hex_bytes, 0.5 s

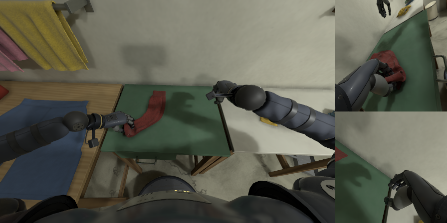R 228 411 382, 1 97 26, 4 -26 97, 31, tips 15 24 124, 21 70 125, 4 70 125, -12 71 122, -27 73 110. L -201 528 276, 13 99 8, -82 16 -56, 17, tips 15 -35 123, 21 -68 125, 4 -66 125, -13 -66 121, -28 -68 109. Base. Head -3 54. Camera 1343, 0 81 59, 100 0 0

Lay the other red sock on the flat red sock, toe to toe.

800800800800800800AC88008008008008008008008008008008008008008008008017D380D8677F9802C1E8057EF7FB7FF8157FF8008528008008478007FF844800800800800800800
